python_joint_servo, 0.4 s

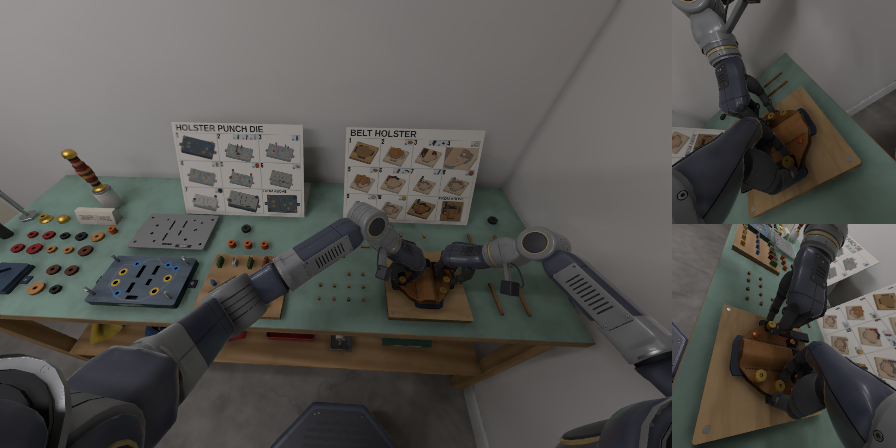R joints 74 63 -92 87 92 -62 -54, 465 -274 45, 0 0 -100, 49 87 0, 9, tips 14 30 124, 16 63 124, 7 45 63, -10 41 57, -22 41 52. L joints -6 49 -52 66 58 -69 -37, 455 -156 50, 0 1 -100, -4 100 1, 8, tips 17 -31 124, 16 -63 125, 7 -44 63, -10 -41 57, -22 -41 52. Torso joints 600. Base. Head 3 48. Camera 112 2 640, 67 4 -74, 5 -100 0
right.servo_j([1.289, 1.093, -1.613, 1.519, 1.605, -1.087, -0.951])
right.gripper.move(0.009)
right.move_thumb(0.014, 0.030, 0.124)
right.move_index(0.016, 0.063, 0.124)
right.move_middle(0.007, 0.045, 0.063)
right.move_ring(-0.010, 0.041, 0.057)
right.move_little(-0.022, 0.041, 0.052)
left.servo_j([-0.113, 0.858, -0.913, 1.154, 1.021, -1.201, -0.638])
left.gripper.move(0.008)
left.move_thumb(0.017, -0.031, 0.124)
left.move_index(0.016, -0.063, 0.125)
left.move_middle(0.007, -0.044, 0.063)
left.move_ring(-0.010, -0.041, 0.057)
left.move_little(-0.022, -0.041, 0.052)
torso.move(0.600)
base.move(0.000, 0.000, 0.000)
head.move(0.052, 0.838)

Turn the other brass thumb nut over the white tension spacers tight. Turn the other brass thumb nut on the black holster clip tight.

right.servo_j([0.959, 1.180, -1.531, 1.124, 1.836, -1.544, -1.754])
right.gripper.move(0.003)
right.move_thumb(0.016, 0.036, 0.123)
right.move_index(0.016, 0.060, 0.124)
right.move_middle(0.006, 0.043, 0.073)
right.move_ring(-0.010, 0.040, 0.065)
right.move_little(-0.021, 0.039, 0.058)
left.servo_j([-0.176, 0.701, -0.929, 1.408, 0.297, -1.240, 0.432])
left.gripper.move(0.003)
left.move_thumb(0.016, -0.036, 0.123)
left.move_index(0.017, -0.059, 0.124)
left.move_middle(0.007, -0.043, 0.073)
left.move_ring(-0.010, -0.040, 0.065)
left.move_little(-0.021, -0.039, 0.058)
torso.move(0.602)
head.move(0.054, 0.838)
